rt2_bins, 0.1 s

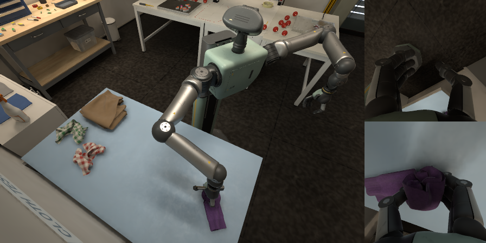R 513 -410 820, 9 -5 -100, -90 43 -10, 32, tips 0 -28 143, 23 23 145, 0 22 146, -23 23 146. L 406 420 994, 0 0 -100, 97 -23 0, 43, tips 0 31 145, 23 -30 146, 0 -30 147, -23 -30 147. Base. Camera 649 -659 1824, -53 29 -80, 48 88 0

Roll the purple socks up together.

0 129 128 128 128 128 128 209 128 128 128 128 128 128 128 128 128 128 127 128 128 128 128 128 128 128 166 128 128 128 128 128 128 128 128 128 128 128 128 128 128 128
